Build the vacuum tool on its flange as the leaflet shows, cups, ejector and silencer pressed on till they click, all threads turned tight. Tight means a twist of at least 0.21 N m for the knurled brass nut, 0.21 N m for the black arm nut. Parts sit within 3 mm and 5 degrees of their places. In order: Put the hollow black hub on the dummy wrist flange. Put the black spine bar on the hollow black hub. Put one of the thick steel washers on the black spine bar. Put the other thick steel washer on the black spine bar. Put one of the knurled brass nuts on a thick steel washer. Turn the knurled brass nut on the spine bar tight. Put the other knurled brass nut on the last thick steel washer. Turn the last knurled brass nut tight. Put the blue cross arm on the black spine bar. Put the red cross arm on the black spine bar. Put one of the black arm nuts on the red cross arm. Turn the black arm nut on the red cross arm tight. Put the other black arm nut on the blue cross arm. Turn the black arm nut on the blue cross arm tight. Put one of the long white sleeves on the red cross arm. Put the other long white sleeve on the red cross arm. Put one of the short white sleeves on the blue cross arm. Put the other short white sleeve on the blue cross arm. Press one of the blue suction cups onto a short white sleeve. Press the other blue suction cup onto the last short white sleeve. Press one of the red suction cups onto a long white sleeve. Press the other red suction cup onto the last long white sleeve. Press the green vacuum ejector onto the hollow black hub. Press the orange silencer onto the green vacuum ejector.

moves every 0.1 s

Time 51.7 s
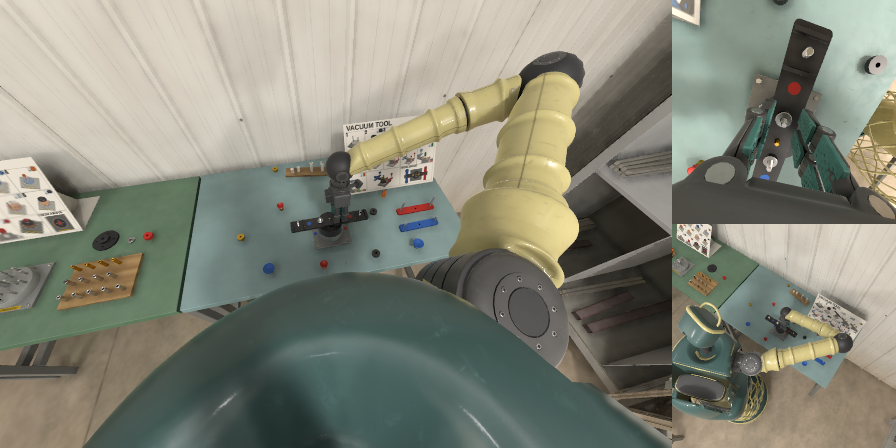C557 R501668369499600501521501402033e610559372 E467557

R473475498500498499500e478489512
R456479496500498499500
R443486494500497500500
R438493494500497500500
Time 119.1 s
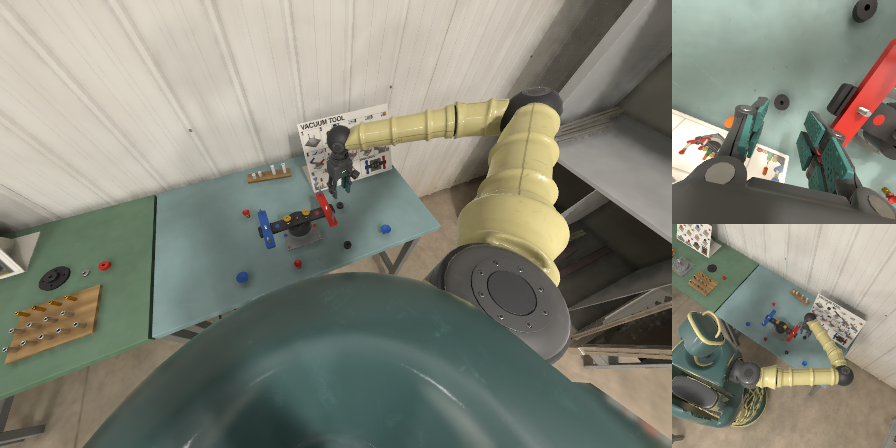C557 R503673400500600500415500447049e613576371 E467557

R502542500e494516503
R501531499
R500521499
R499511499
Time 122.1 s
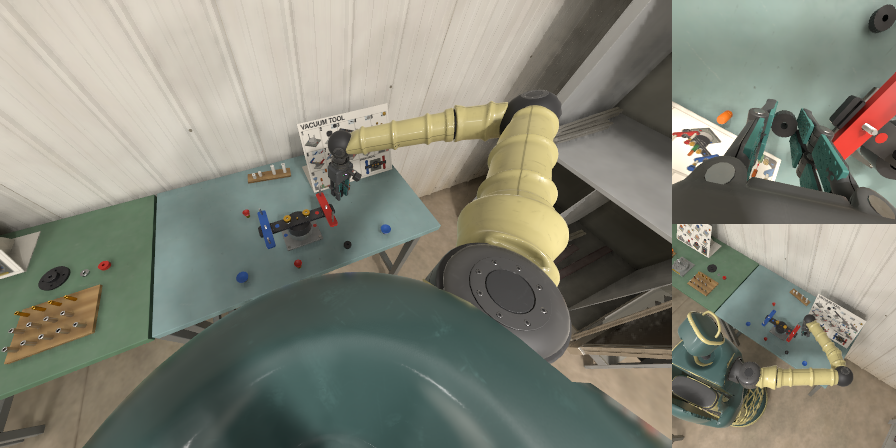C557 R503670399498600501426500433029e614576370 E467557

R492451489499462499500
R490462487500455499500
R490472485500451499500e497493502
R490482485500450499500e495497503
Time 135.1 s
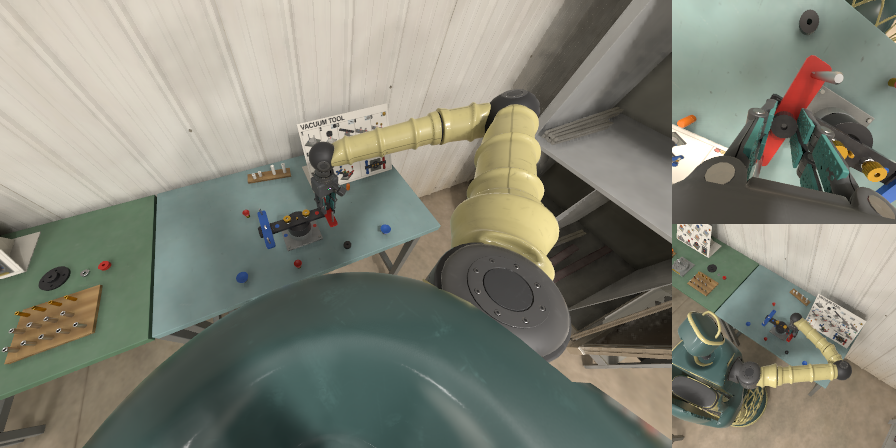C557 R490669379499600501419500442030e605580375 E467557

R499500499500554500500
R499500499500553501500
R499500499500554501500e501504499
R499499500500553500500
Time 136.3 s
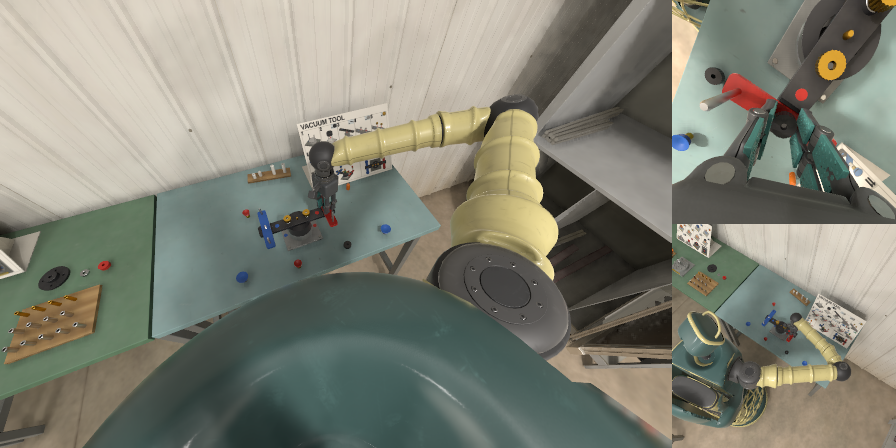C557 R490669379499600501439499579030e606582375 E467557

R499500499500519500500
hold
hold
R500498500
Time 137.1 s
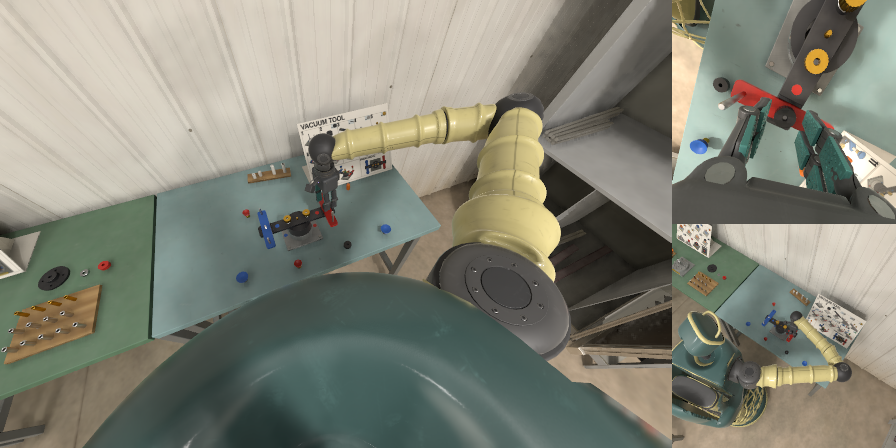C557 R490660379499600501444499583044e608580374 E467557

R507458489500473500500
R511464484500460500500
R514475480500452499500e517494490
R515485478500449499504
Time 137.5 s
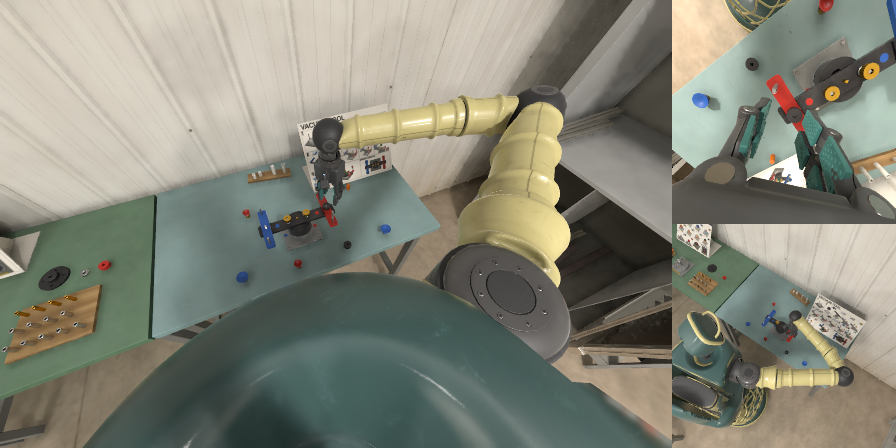C557 R495646372499600501407499536044e614575370 E467557

R515494479500448499500
R514499479500449500500
R514505479500449500500
R515512478500449499500e514505490
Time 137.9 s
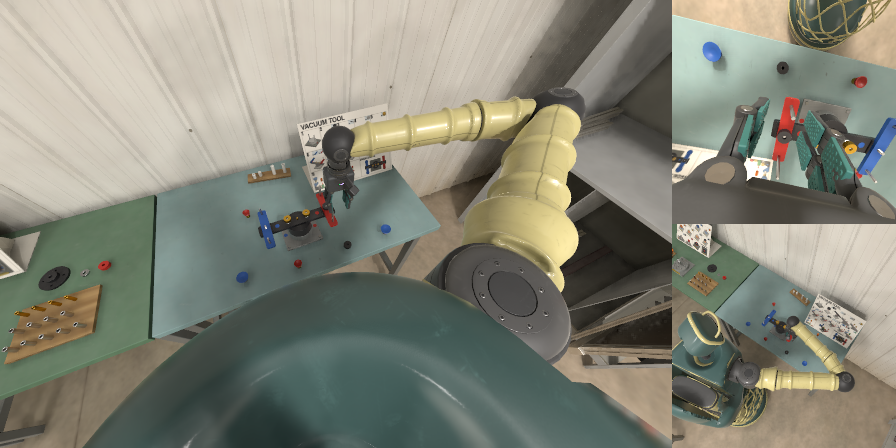C557 R502647363499600501408499461048e621574366 E467557

R515519479500450499500e511507491
R514526480499451499500e511508492
R513535482499454500500
R512544482500459500500
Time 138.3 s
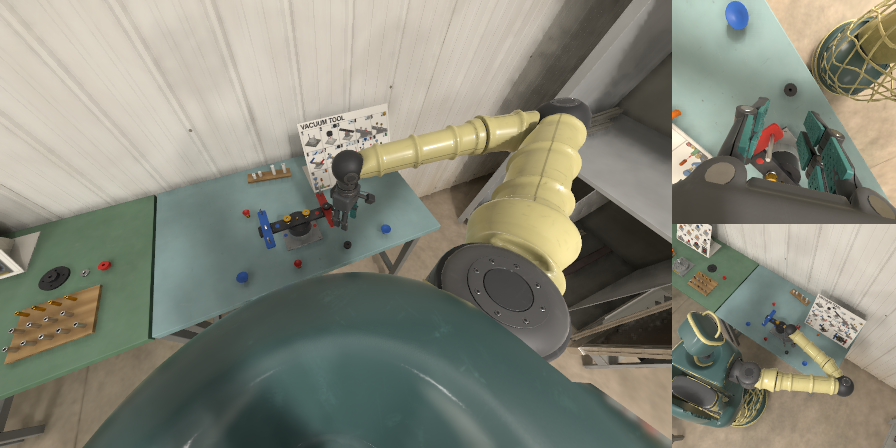C557 R508660355499600500455500411048e625577362 E467557

R509552485500467500500
R506555490500476500500
R504550494500487500500
R502540497500495500500e494514504
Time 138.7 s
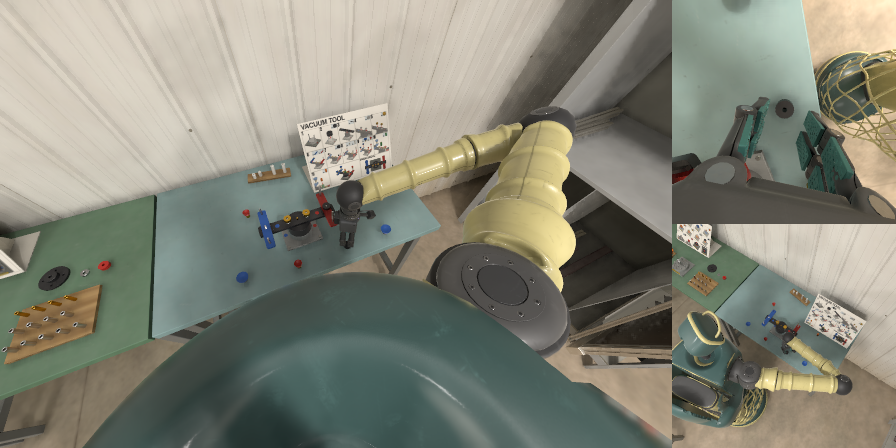C557 R510680351500600500483500401048e623583363 E467557

R500526499e496513502
R500516499e498508501
R500507499501500501500e500501500
Re499499500
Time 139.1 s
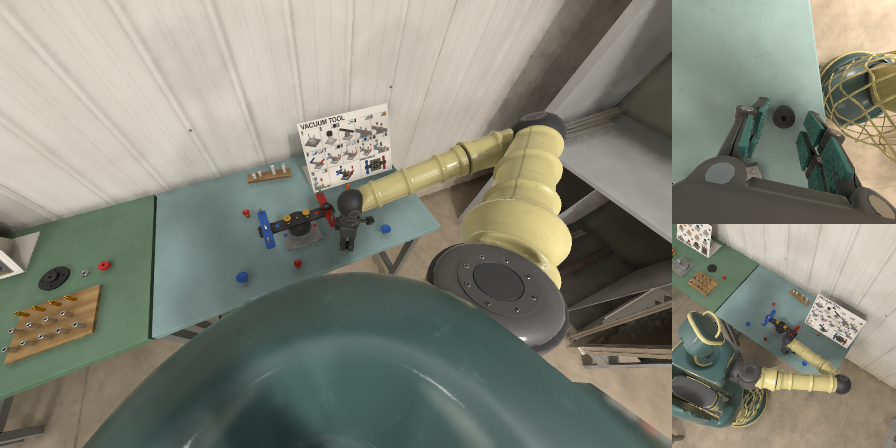C557 R510689351499600501485501401048e621586364 E467557

R500499500500500500500
hold
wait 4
R500500499
hold
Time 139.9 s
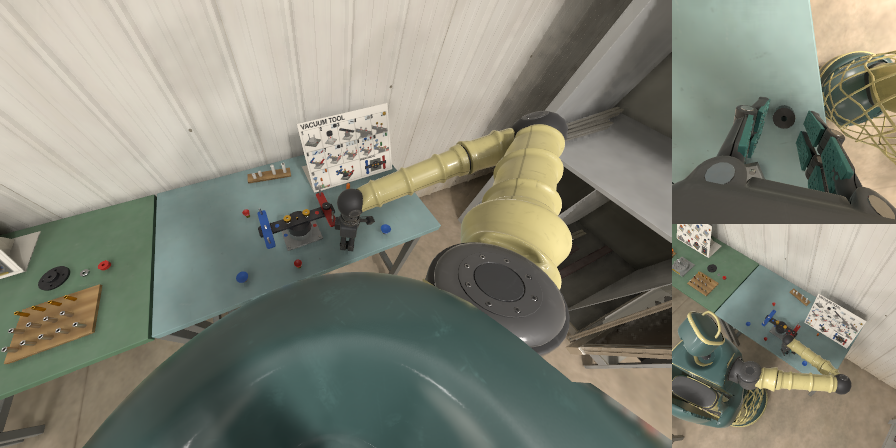C557 R510688351499600501485501401048e621586364 E467557

hold
hold
R499507500
R500514500
R500514500
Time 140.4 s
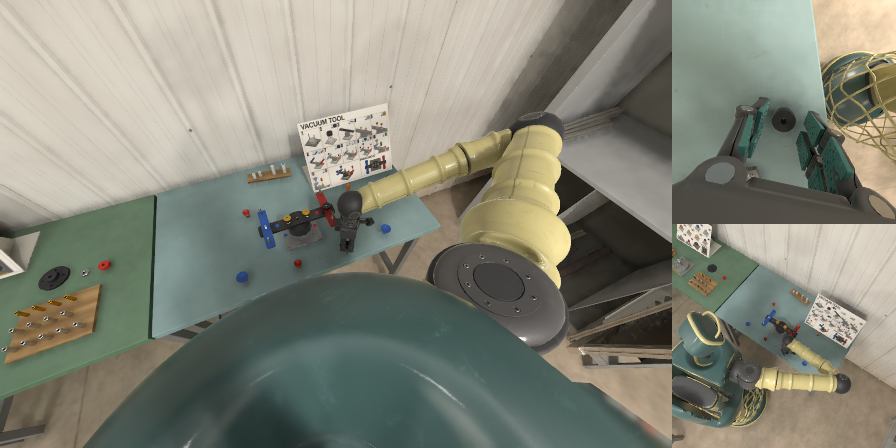C557 R510691351499600500485500401048e620587365 E467557

R499510500500500500460
R499505499500500500460
R500502499500500500460
R500500500500500500471
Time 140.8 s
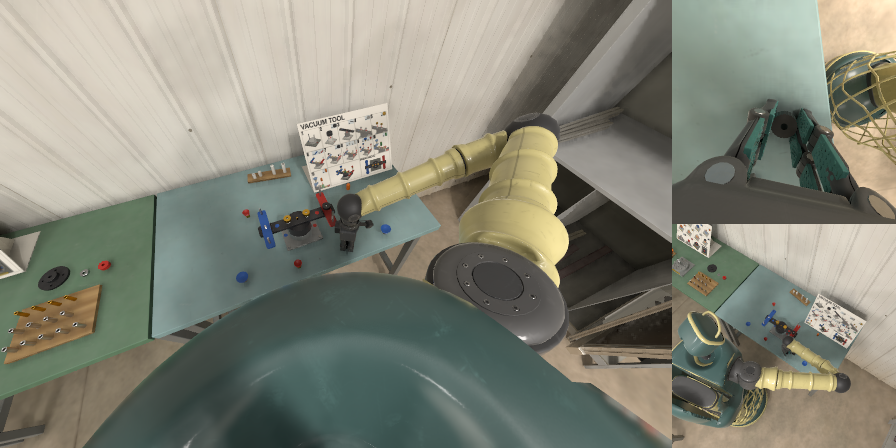C557 R510694351499600500485500401028e619588366 E467557

hold
hold
hold
R500494499
R499485499
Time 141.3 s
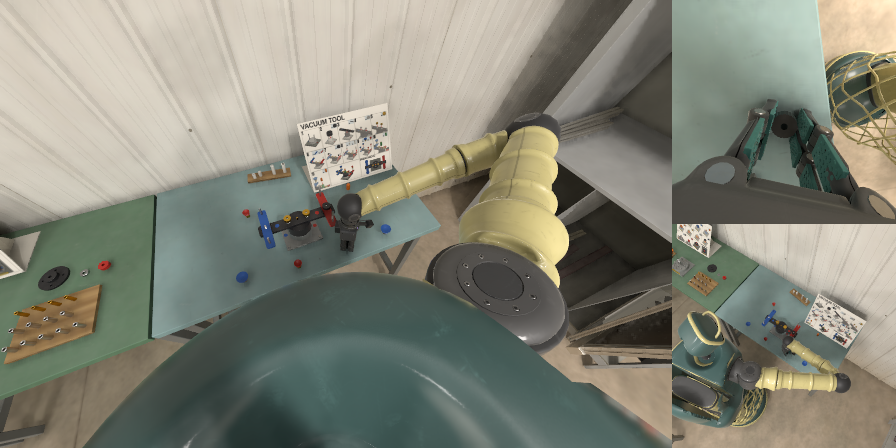C557 R510693351499600500485500401028e620587365 E467557

R497472499500498500500
R494461497500494500500e506489497
R483456490500484500500e495491505
R472457485500473500500e477492516
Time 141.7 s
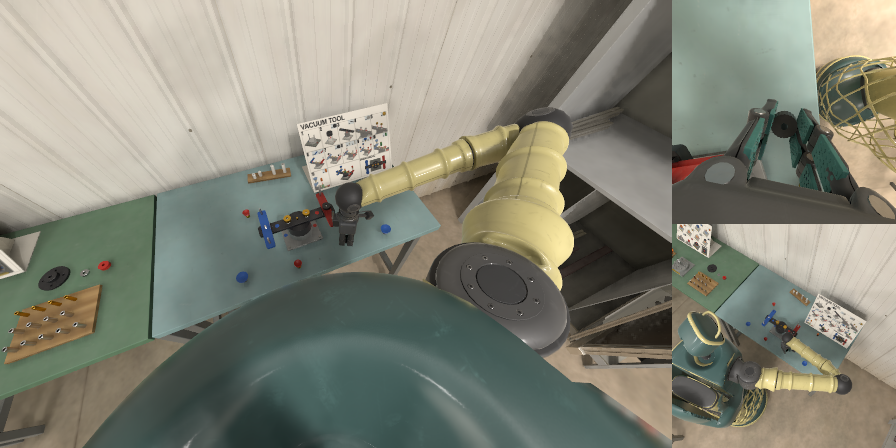C557 R509681350499600501491500400028e621583365 E467557

R463463484500466499500e463492526
R458470485500462499500e454491530
R455475489500461500500e448492529
R453479493500460500500e447490528
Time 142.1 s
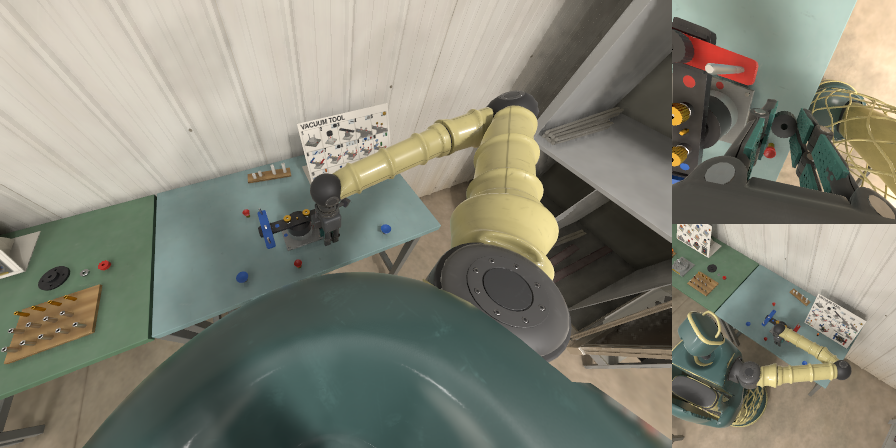C557 R491665343499600501548501412028e603580377 E467557

R452483497500460500500e446490525
R450486501500461500500e445489522
R449488505500462500500e445490518
R448490509500462500500e447492515
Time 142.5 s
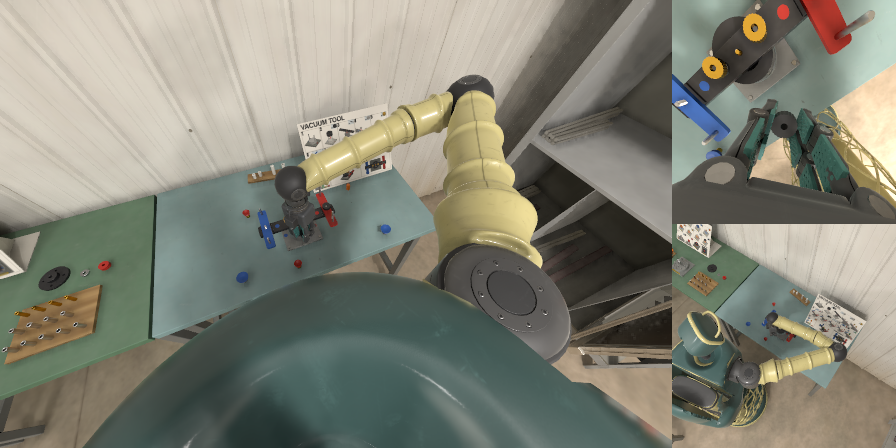C557 R469659343500600501589501454028e578575387 E467557

R449493513500463501500
R450497516500464501500
R451500519500466501500
R453504519501468500500e458500505
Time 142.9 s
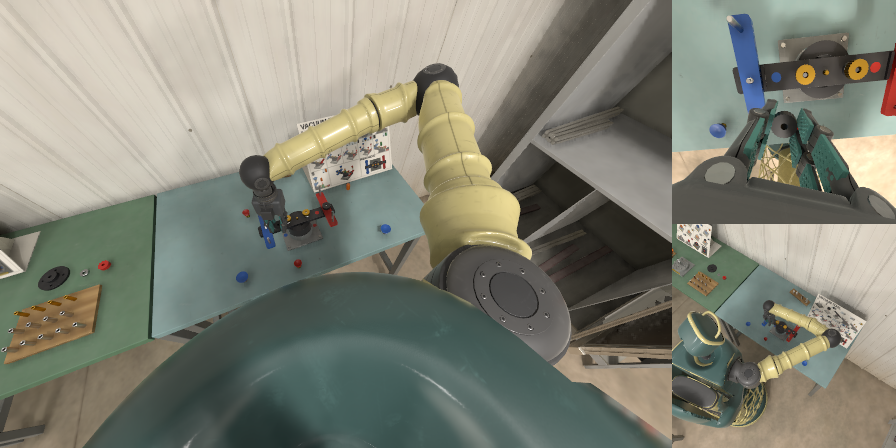C557 R448656350500600500600500506028e557571391 E467557

R462509517501474500500e468504503
R472513514501481501500e476506501
R484512509500489501500e486508500
R493510504500495501500e494505500
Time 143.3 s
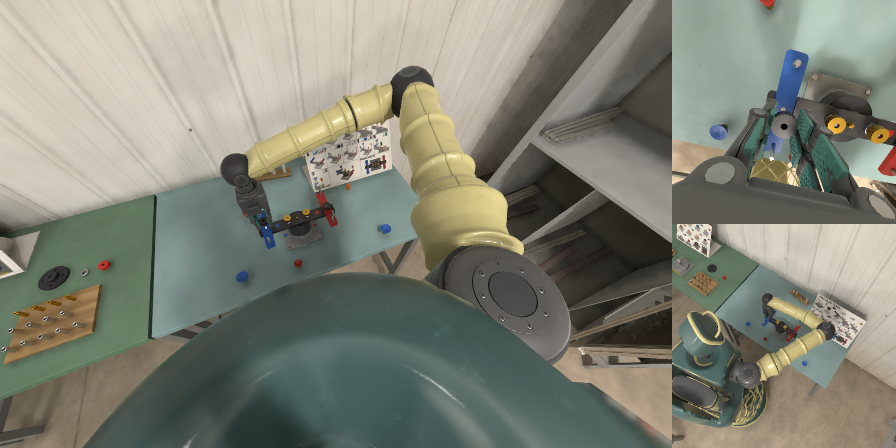C557 R435661356500600500594500535028e546574391 E467557

R498506501e500504500
Re502504500
hold
hold
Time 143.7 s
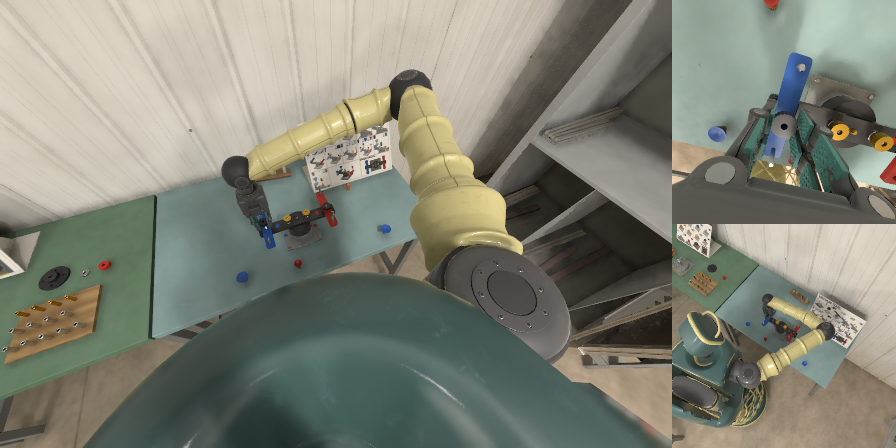C557 R434663357499600500593501536028e546575391 E467557

R500503500
R500506500
R500506500
R500505499
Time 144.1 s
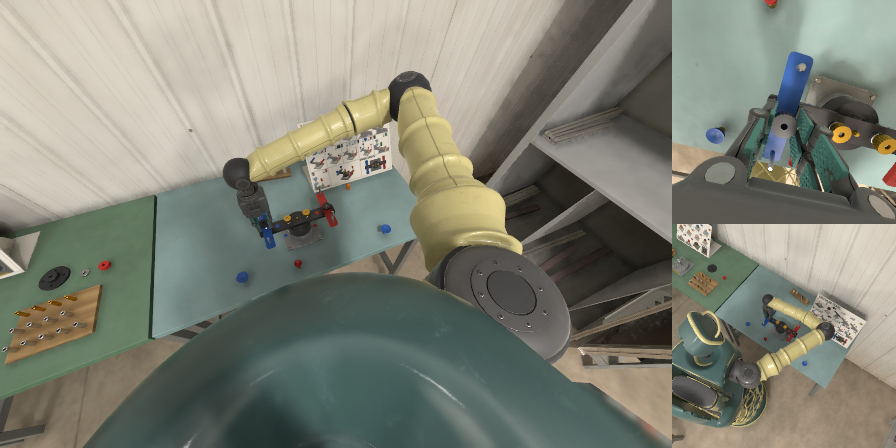C557 R435665357499600500593501536028e545576391 E467557

R500505499
R500505499
R500503500
hold
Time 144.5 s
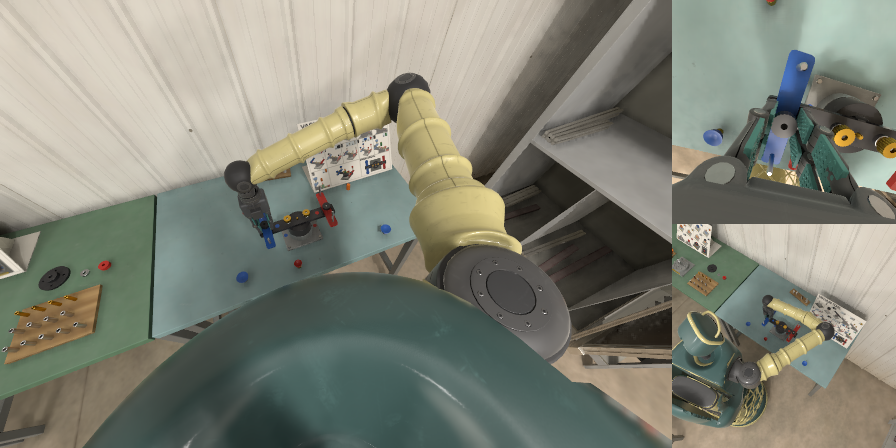C557 R435667357499600500593501536028e545577391 E467557

hold
hold
R499503499
R499505499500504500500
R500504500500522500500
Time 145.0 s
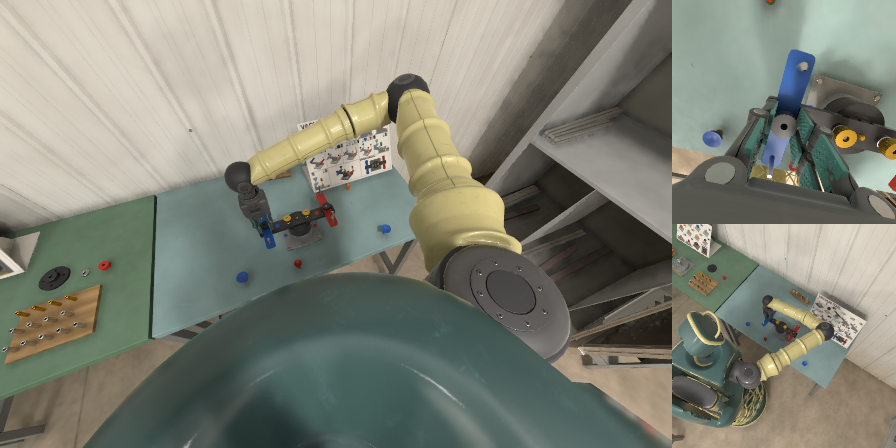C557 R434667357499600500594500534028e545577391 E467557

R500503500500541500500e503507500
R500503500500550500500
R500503500500552500500e502512499
R500503500500552500500
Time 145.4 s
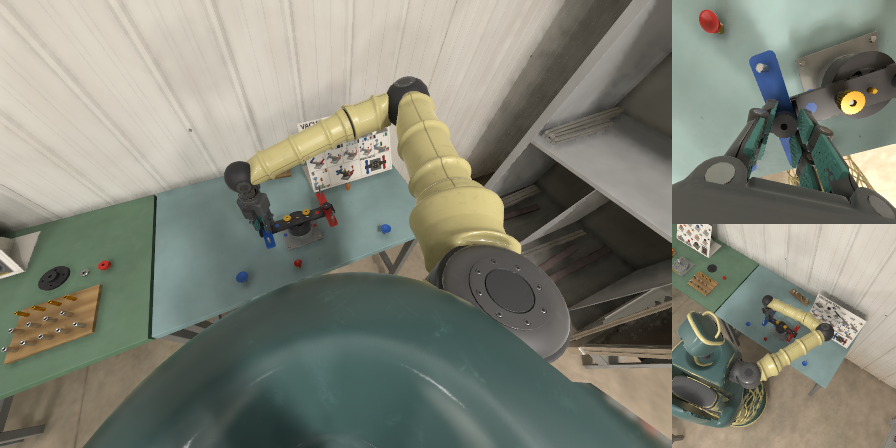C557 R434667357499600501597501478028e545580391 E467557

R500503500500553500500
R500502500500548500500e501510499
R500499500500529500500
R500497500500510500500
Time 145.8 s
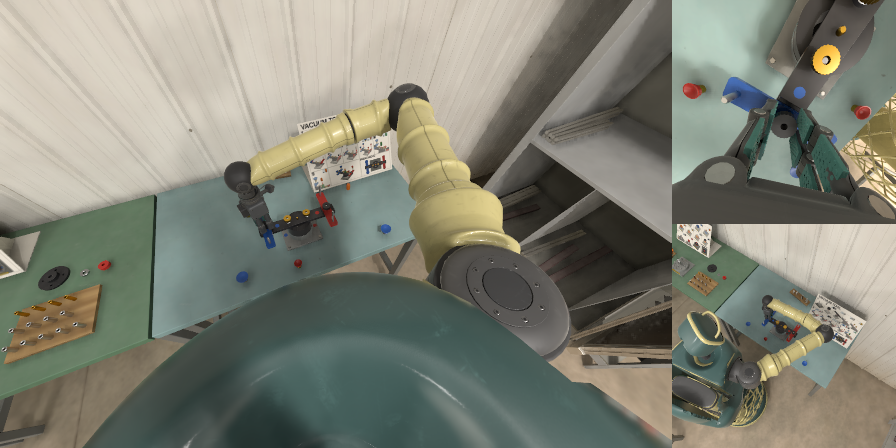C557 R434667357499600501558501419028e546583391 E467557

R500496500
hold
hold
R500496500500500500510
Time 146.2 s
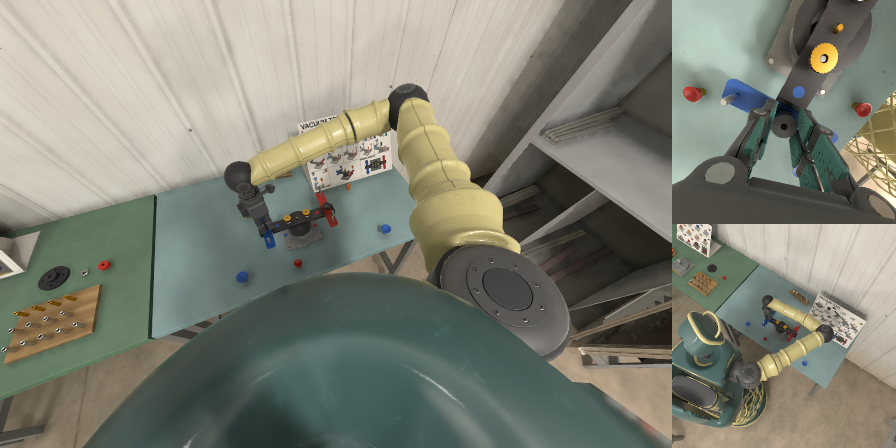C557 R434667357499600501557501418029e547583391 E467557

R500496500500500500507
hold
hold
R500502499
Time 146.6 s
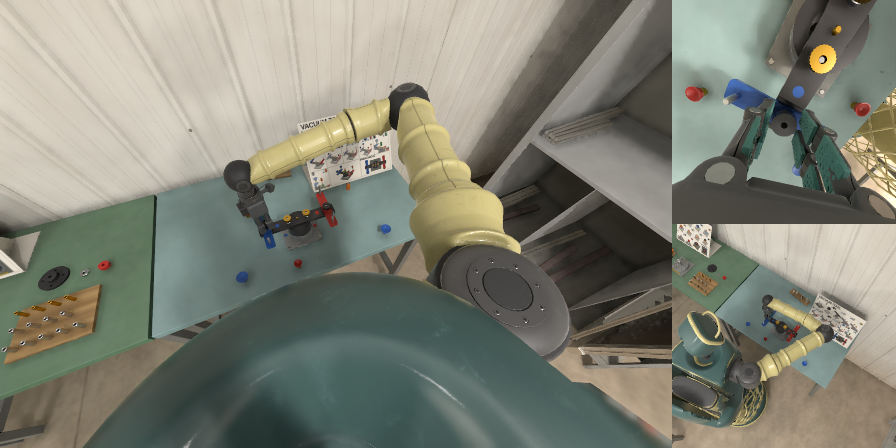C557 R434666357499600501557501418035e547583391 E467557

R502505497
R506507496
R514505504
R520503512
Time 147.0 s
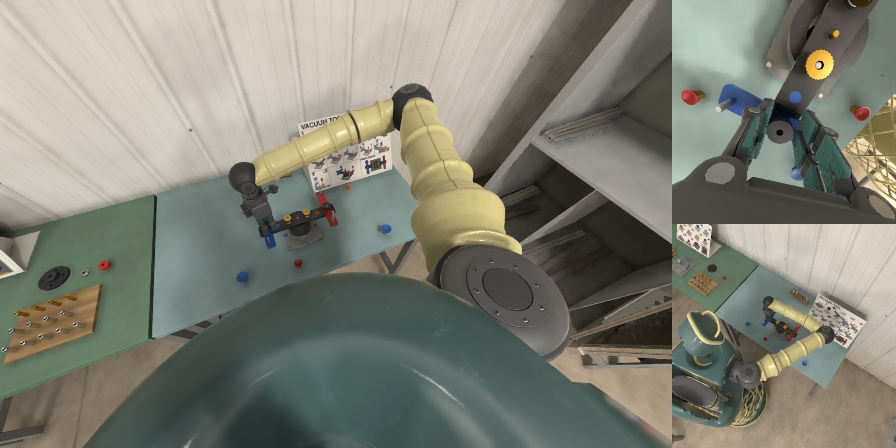C557 R438668358499600501557502418037e550583391 E467557

R513502513
R496500507
R473500491e472504501
R461500476e456506500
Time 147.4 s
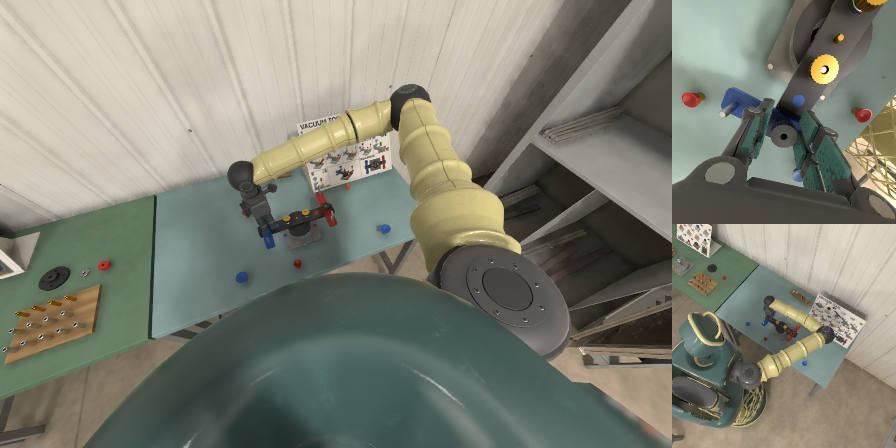C557 R435669359499600500557500418037e547583391 E467557

R473499477e470503500
R498499489e497501500
R527499509e528498500
R540500524e545497499
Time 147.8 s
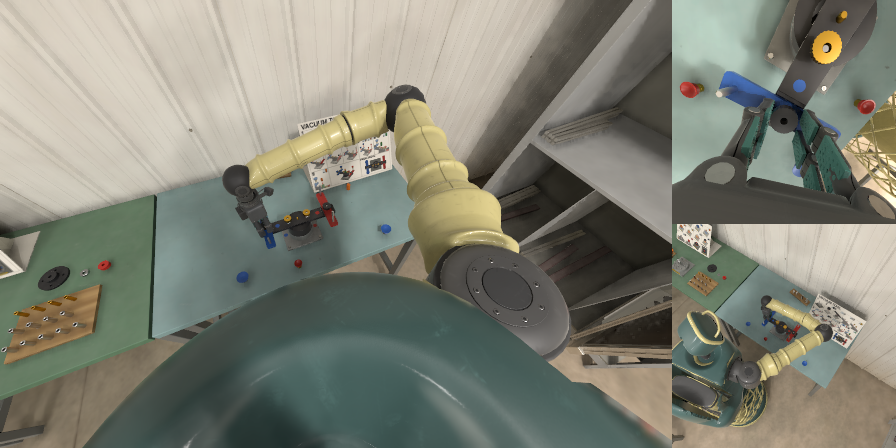C557 R436669357499600501557501418036e545584391 E467557

R527500522
R501500510
R472500490
R460500475
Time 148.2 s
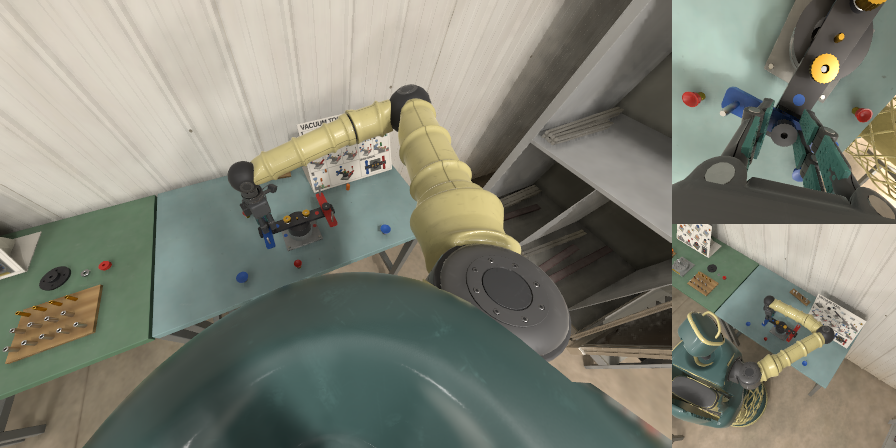C557 R435669359499600500557500418037e547584391 E467557

R473499477e469504500
R499499490
R528499509
R540499524
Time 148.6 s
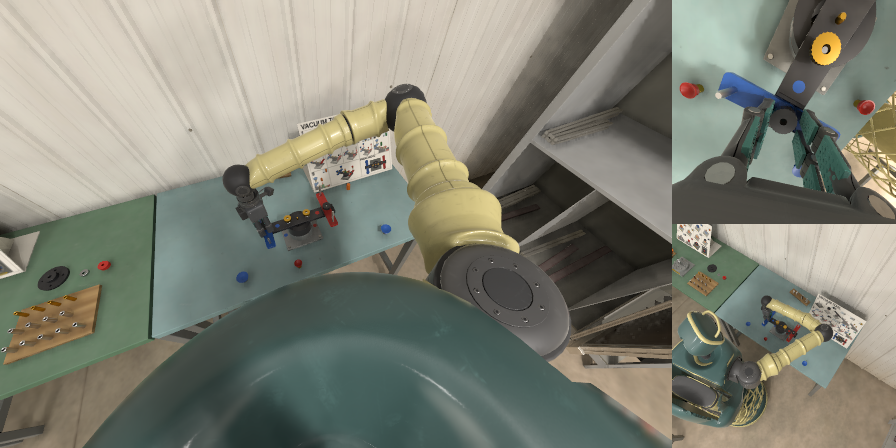C557 R434668355499600501557501418037e545583391 E467557

R525499522e531498499
R500499510
R472500490
R460500475
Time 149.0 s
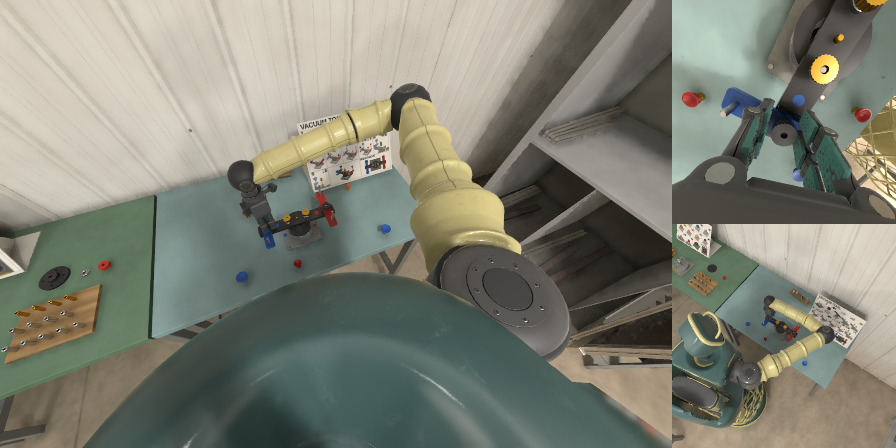C557 R435668359500600500557500418037e547583391 E467557

R473500477e470504500
R499499489e499503500
R527499509e530500500
R539500524
